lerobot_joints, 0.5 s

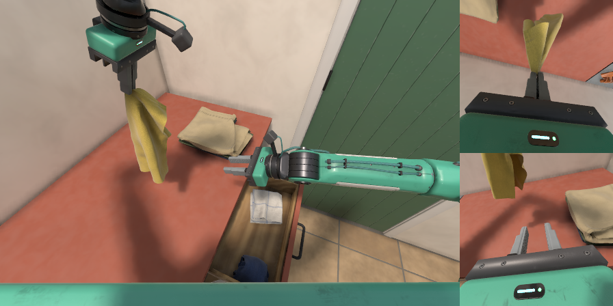R joints 69 50 -91 128 40 -20 32, 482 -4 997, 33 86 -38, 93 -36 0, 33. L joints 138 35 -112 111 112 -103 -41, 494 211 1250, 13 39 -91, -96 29 -1, 2. Torso joints 654. Base. Head 0 48. Camera 134 -1 1443, 67 0 -75, 0 -100 0
{"right_j1.pos": 69.3, "right_j2.pos": 49.6, "right_j3.pos": -91.1, "right_j4.pos": 128.3, "right_j5.pos": 39.6, "right_j6.pos": -20.3, "right_j7.pos": 31.8, "right_grip.pos": 30, "left_j1.pos": 138.0, "left_j2.pos": 35.1, "left_j3.pos": -112.0, "left_j4.pos": 111.2, "left_j5.pos": 112.2, "left_j6.pos": -103.1, "left_j7.pos": -41.3, "left_grip.pos": 2, "t1.pos": 654.2, "forward.pos": 0.0, "left.pos": 0.0, "turn_left.pos": 0.0, "pan.pos": -0.1, "tilt.pos": 48.1}

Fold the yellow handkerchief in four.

{"right_j1.pos": 76.7, "right_j2.pos": 48.0, "right_j3.pos": -100.6, "right_j4.pos": 124.3, "right_j5.pos": 46.3, "right_j6.pos": -7.0, "right_j7.pos": 25.0, "right_grip.pos": 30, "left_j1.pos": 138.5, "left_j2.pos": 39.4, "left_j3.pos": -108.3, "left_j4.pos": 117.0, "left_j5.pos": 108.5, "left_j6.pos": -100.7, "left_j7.pos": -56.3, "left_grip.pos": 0, "t1.pos": 654.6, "forward.pos": 0.0, "left.pos": -0.1, "turn_left.pos": 0.0, "pan.pos": -0.2, "tilt.pos": 48.1}
